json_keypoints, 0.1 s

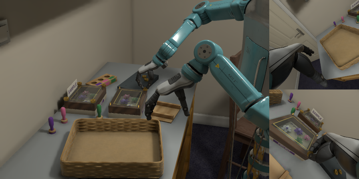R 479 -388 870, 0 0 -100, 94 -33 0, 10, tips 15 35 124, 23 58 125, 6 62 126. L 478 233 1056, 0 0 -100, -100 0 0, 96, tips 15 12 123, 21 -106 124, 4 -106 125. Base. Camera 646 1108 1547, -7 -91 -42, -100 8 -1
{"right": {"points": [478.5, -388.2, 989.7, 464.8, -383.4, 869.7, 493.1, -393.3, 869.8], "thumb": [15.1, 35.0, 123.7], "index": [23.3, 58.1, 124.7], "middle": [6.5, 61.9, 125.8]}, "left": {"points": [478.0, 233.3, 1176.2, 420.0, 233.2, 1056.2, 536.0, 233.2, 1056.2], "thumb": [15.2, 12.0, 123.1], "index": [21.2, -105.7, 124.2], "middle": [4.1, -106.2, 125.3]}, "base": [0.0, 0.0, 0.000]}

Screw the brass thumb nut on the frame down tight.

{"right": {"points": [478.5, -388.1, 987.4, 469.2, -384.1, 867.4, 487.6, -391.8, 867.4], "thumb": [15.4, 38.1, 123.0], "index": [22.8, 56.6, 124.2], "middle": [6.3, 57.5, 124.2]}, "left": {"points": [478.2, 233.1, 1176.1, 420.2, 233.1, 1056.1, 536.2, 233.1, 1056.1]}, "base": [0.0, 0.1, 0.000]}
